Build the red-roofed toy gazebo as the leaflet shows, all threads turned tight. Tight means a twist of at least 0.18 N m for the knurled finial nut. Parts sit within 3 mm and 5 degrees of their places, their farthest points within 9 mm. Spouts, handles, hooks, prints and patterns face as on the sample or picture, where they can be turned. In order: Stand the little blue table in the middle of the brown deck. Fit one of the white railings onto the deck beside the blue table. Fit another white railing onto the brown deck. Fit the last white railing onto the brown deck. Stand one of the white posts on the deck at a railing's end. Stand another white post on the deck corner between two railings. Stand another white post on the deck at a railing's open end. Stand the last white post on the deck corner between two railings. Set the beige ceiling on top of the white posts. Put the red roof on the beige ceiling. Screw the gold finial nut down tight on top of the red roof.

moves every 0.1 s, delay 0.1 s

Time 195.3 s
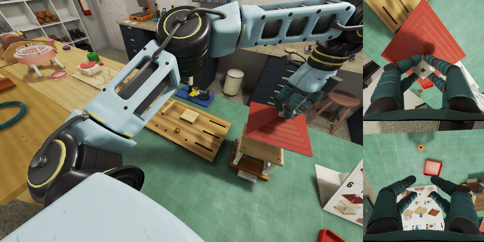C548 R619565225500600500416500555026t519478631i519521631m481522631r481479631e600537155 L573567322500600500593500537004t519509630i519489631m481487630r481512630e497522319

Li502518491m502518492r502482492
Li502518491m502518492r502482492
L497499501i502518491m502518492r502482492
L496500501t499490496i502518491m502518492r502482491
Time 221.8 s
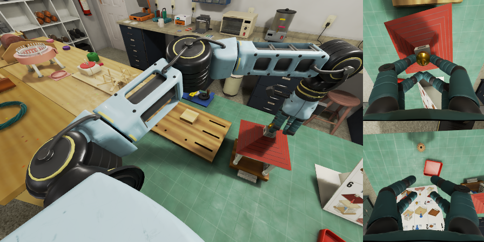C548 R619565225500600500416500555026t519478631i519521631m481522631r481479631e600537155 L576586320500600500565500576019t519517630i519481631m481493627r481505626e499534322

L489499494500569500500
L488499496499568500500
L487499498500568500500t500488496i500522491
L487499500500568500500
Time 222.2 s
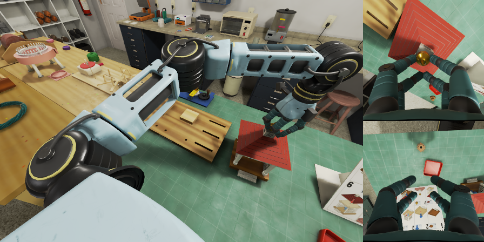C548 R619565225500600500416500555026t519478631i519521631m481522631r481479631e600537155 L573586318500600500600500505019t519517630i519481631m481493627r481505626e496535324

L487499503500568500500
L488499505500568500500
L490499507500569500500e493502505
L491499508500569500500e495501504
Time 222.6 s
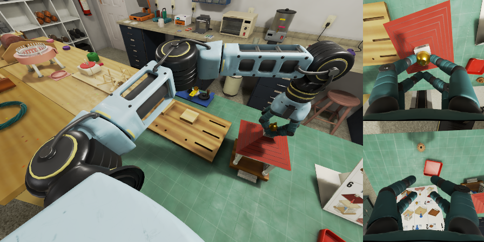C548 R619565225500600500416500555026t519478631i519521631m481522631r481479631e600537155 L569586320500600500572500431019t519517630i519482631m481493627r481505626e493536327

L493499509500569500500
L495499510500568500500
L497499510500568500500
L499499510500568500500
